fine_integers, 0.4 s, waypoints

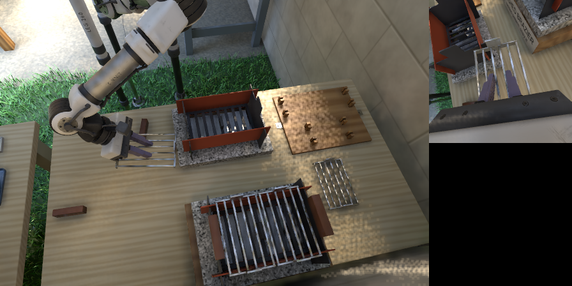R 715 36 161, 11 61 -78, 99 -17 0, 24. Base. Camera 1037 148 824, -42 11 -90, 19 98 3
71496,3595,16142,-20058,-16903,-7063,2413,0,0,0

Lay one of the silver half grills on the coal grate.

68506,13118,21443,-23963,-12494,-8531,0,-1,-17,-4
